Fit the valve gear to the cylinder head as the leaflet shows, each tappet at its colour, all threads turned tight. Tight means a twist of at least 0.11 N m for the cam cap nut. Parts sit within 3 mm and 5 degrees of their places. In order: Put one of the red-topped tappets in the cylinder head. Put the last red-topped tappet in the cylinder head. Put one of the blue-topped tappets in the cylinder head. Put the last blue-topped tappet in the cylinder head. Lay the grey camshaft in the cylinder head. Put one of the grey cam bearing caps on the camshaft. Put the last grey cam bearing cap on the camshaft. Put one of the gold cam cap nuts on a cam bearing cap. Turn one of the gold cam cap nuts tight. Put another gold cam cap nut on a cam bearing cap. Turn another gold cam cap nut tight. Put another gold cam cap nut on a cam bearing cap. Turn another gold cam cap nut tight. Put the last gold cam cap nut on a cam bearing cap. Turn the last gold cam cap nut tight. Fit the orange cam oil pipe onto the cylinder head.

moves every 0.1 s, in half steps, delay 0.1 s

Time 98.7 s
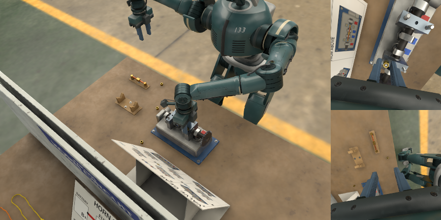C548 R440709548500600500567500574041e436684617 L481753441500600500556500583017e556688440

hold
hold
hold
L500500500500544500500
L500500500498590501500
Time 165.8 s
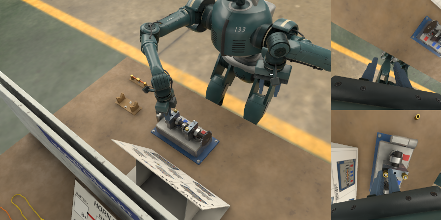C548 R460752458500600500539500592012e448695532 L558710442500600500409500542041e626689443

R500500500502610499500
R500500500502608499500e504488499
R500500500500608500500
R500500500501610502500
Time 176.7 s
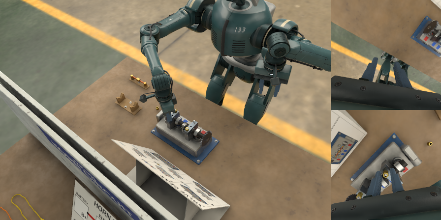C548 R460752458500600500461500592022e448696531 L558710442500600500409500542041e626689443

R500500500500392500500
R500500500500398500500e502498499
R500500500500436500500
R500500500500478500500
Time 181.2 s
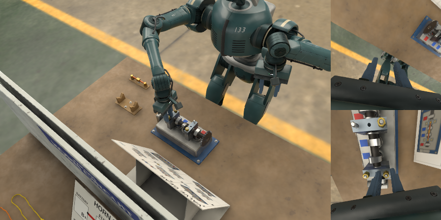C548 R460752458500600500454500411022e451686531 L558710442500600500409500542041e626689443

R500500500500392500500
R500500500500390500500
R499500498498392501500e498502501
R500500500498394501500
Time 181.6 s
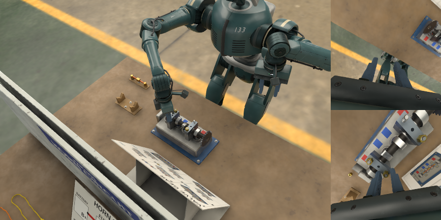C548 R460752458500600500532500405022e450689531 L558710442500600500409500542041e626689443

R500500500500392500500
R500500500500392500500
R500500500500392500500
R500500500500392500500
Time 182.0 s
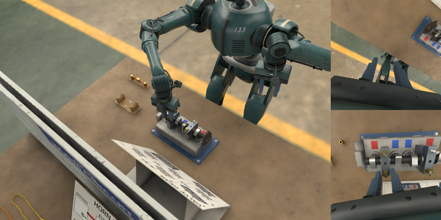C548 R460752458500600500590500457022e449691531 L558710442500600500409500542041e626689443

R500500500499392498500
R500502500499392498500
R500500500500392500500
R500500500500392500500
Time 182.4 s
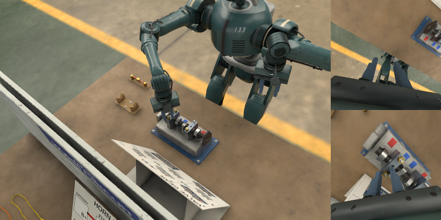C548 R460753458500600500594500535022e448693532 L558710442500600500409500542041e626689443

R500500500500392500500
R500500500498392501500
R500500500498392501500
R500500500500394500500
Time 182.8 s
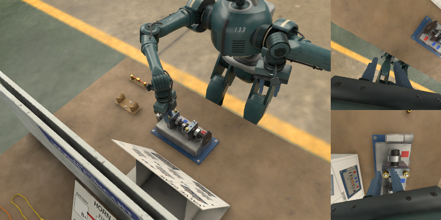C548 R460752458500600500539500592022e448695532 L558710442500600500409500542041e626689443

R500500500500394500500
R500500500500392500500e500500500
R500500500500390500500
R500500500500392500500
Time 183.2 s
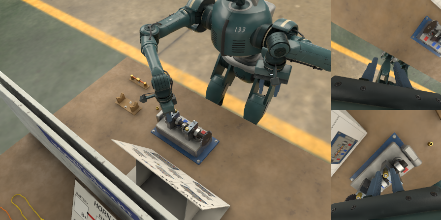C548 R460752458500600500461500592022e447696532 L558709442500600500409500542041e626689443

R500502500500392500500
R500500500500400500500
R500500500500438500500
R500500500500476500500
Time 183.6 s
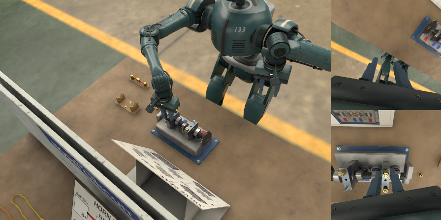C548 R460752458500600500409500541022e447698531 L558710442500600500409500542041e626689443

hold
R500500500500500500478
hold
hold
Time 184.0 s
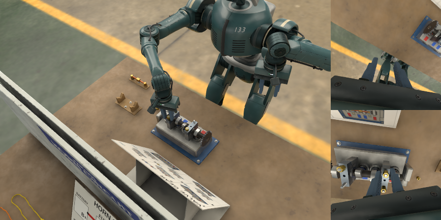C548 R460753458500600500407500537018e447698531 L558710442500600500409500542041e626689443

hold
hold
hold
R500500500500546500500
R500500500500590500500
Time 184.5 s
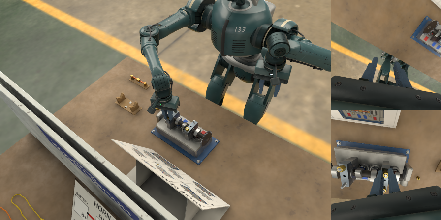C548 R460753458500600500407500537012e447698531 L558710442500600500409500542041e626689443

R500500500500606500500
R500500500502608499500
R500500500502608499500
R500500500500608500500e503484500
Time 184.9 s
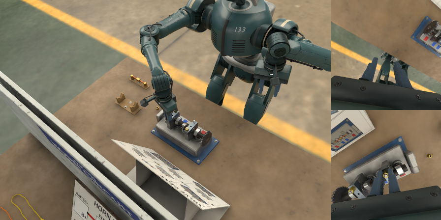C548 R460753458500600500456500590012e447697531 L558710442500600500409500542041e626689443

R500500500500608500500
R500500500500608500500
R500500500500606500500
R500500500500608500500
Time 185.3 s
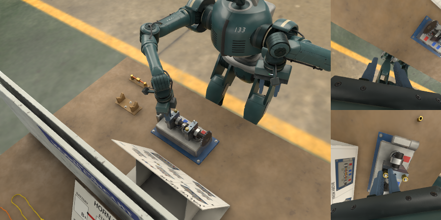C548 R460753458500600500534500594012e448695532 L558710442500600500409500542041e626689443

R500500500500608500500
R500500500503608500500
R500500500503608500500
R500500500500608500500
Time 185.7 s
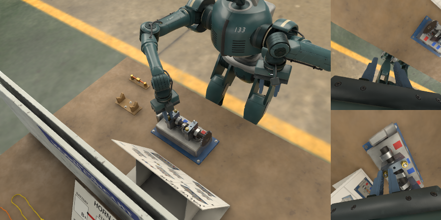C548 R460753458500600500591500541012e448693531 L558710442500600500409500542041e626689443

R500500500500608500500
R500500500500608500500
R500500500500608500500
R500500500502608499500
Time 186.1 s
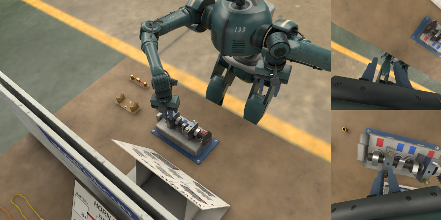C548 R460753458500600500593500463012e449692532 L558710442500600500409500542041e626689443

R500500500502608499500e507482500
R500500500500608500500
R500500500500608500500
R500500500500608500500
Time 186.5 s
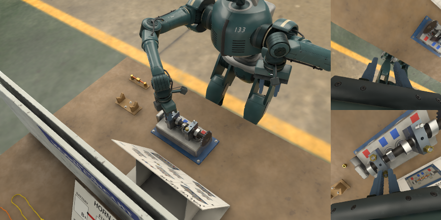C548 R460753458500600500538500407012e450689531 L558710442500600500409500542041e626689443

R500500500502608499500
R500500500502608499500
R500500500501608502500
R500500500501600502510
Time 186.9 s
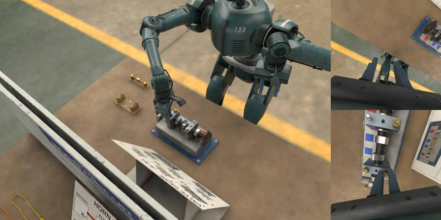C548 R460753458500600500459500409012e451686531 L558710442500600500409500542041e626689443

R500500500500564500500
R500500500500524500500
hold
R500500500500492500500
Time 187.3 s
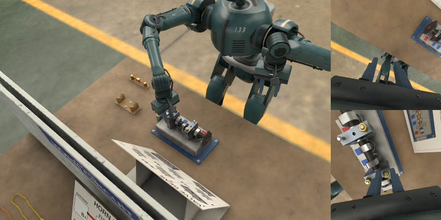C548 R460753458500600500421500439022e452685531 L558710442500600500409500542041e626689443

R500500500500454500500
R500500500500414500500
R500500500500396500500
R498502501500394500500
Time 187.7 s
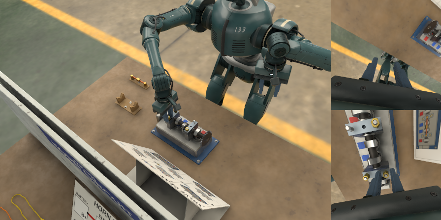C548 R460753458500600500445500416022e451686531 L558710442500600500409500542041e626689443

R500500500500392500500
R500500500500392500500
R500500500500392500500
R500500500500392500500
